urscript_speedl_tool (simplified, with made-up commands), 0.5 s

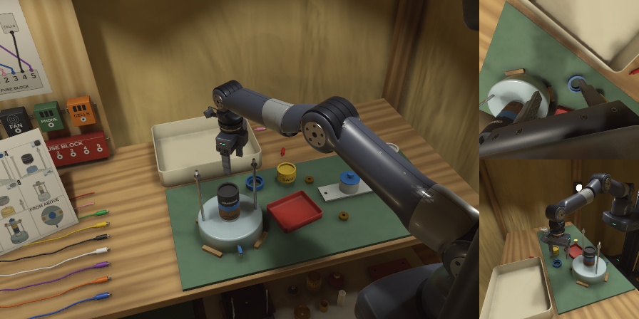R -58 823 983, -1 100 0, 40 0 91, 75. Base. Camera 1761, -3 64 77, 100 5 0

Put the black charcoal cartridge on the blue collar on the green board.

speedl(in_tool([-0.014, -0.163, -0.113, 0.00, 0.00, 0.00]), a=5)
rq_move(80)
set_base([0.000, 0.000, 0.000])
